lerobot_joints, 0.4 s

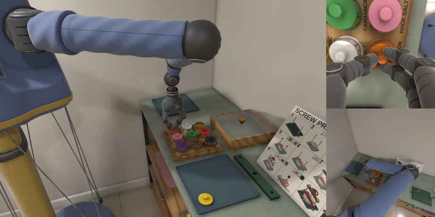R joints 88 58 -114 119 -68 -14 -6, 582 -353 75, 0 0 -100, -90 43 0, 5, tips 0 -16 176, 15 13 178, -15 10 178. Torso joints 873. Camera -100 -1162 749, 53 70 -47, 77 -63 -6
{"j1.pos": 87.7, "j2.pos": 58.5, "j3.pos": -114.0, "j4.pos": 119.5, "j5.pos": -67.7, "j6.pos": -13.7, "j7.pos": -5.7, "grip.pos": 3, "thumb_x.pos": 0.0, "thumb_y.pos": -16.1, "thumb_z.pos": 176.1, "index_x.pos": 15.2, "index_y.pos": 12.6, "index_z.pos": 177.7, "middle_x.pos": -15.2, "middle_y.pos": 10.0, "middle_z.pos": 177.7, "t1.pos": 872.9}

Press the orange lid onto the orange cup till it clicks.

{"j1.pos": 87.7, "j2.pos": 58.5, "j3.pos": -114.0, "j4.pos": 119.4, "j5.pos": -67.7, "j6.pos": -13.7, "j7.pos": -5.7, "grip.pos": 10, "thumb_x.pos": 0.0, "thumb_y.pos": -20.6, "thumb_z.pos": 176.3, "index_x.pos": 15.2, "index_y.pos": 18.7, "index_z.pos": 177.8, "middle_x.pos": -15.2, "middle_y.pos": 15.8, "middle_z.pos": 177.7, "t1.pos": 872.7}
